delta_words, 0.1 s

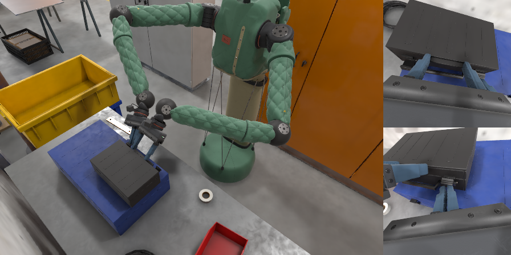R -268 843 710, -25 50 -83, -96 0 29, 4. L -212 809 630, -52 64 -57, -74 0 67, 72. Camera 1021, 0 72 69, 100 0 0

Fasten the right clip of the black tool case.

R left 3 up 5 near 5 tipaway 0 open 3 L right 1 down 2 cw 1 open 14
